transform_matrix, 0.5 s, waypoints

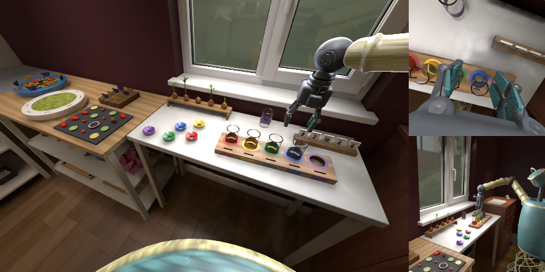R 669 -215 947, 3 0 -100, -17 -99 -1, 68. Base. Camera 131 18 1298, 73 17 -67, 23 -97 0
matrix: 0.985 -0.169 0.033 0.669 -0.169 -0.986 0.002 -0.215 0.032 -0.007 -0.999 0.947; gripper: 0.068
base: 0.000 0.000 0.000

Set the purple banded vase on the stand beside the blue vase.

matrix: 0.978 -0.169 0.122 0.798 -0.167 -0.986 -0.024 -0.137 0.124 0.003 -0.992 0.923; gripper: 0.075
